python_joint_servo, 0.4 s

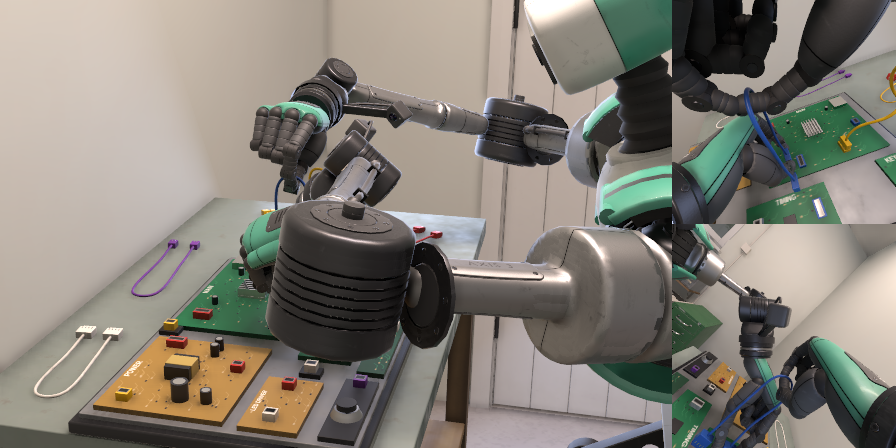R joints 96 53 -64 107 143 -47 -62, 508 -3 192, 9 67 -74, -10 74 66, 0, tips 17 41 107, 19 51 108, 7 45 62, -10 43 56, -22 42 51. L joints 121 39 -95 124 59 -69 105, 517 -20 70, 4 -38 -93, -100 -8 -2, 6, tips 15 -31 124, 15 -61 125, 7 -44 66, -10 -41 58, -21 -40 52. Torso joints 107. Base. Camera 177 1005 514, 25 -91 -32, -97 -26 0
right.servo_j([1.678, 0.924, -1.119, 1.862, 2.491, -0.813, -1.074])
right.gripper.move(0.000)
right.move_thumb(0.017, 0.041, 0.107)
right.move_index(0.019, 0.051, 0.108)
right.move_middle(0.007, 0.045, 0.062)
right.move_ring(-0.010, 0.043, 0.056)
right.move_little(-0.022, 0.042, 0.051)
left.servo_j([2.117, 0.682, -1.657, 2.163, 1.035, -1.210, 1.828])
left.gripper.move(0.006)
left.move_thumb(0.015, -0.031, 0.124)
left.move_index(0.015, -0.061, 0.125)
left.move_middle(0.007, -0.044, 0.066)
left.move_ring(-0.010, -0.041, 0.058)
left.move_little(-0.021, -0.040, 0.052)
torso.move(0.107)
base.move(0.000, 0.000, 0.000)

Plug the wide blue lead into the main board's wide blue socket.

right.move_thumb(0.019, 0.051, 0.102)
right.move_index(0.021, 0.042, 0.102)
right.move_middle(0.007, 0.045, 0.063)
left.servo_j([2.117, 0.682, -1.657, 2.162, 1.036, -1.209, 1.826])
left.gripper.move(0.000)
left.move_thumb(0.016, -0.045, 0.120)
left.move_index(0.017, -0.048, 0.121)
left.move_middle(0.007, -0.044, 0.063)
left.move_ring(-0.010, -0.042, 0.056)
left.move_little(-0.021, -0.041, 0.052)
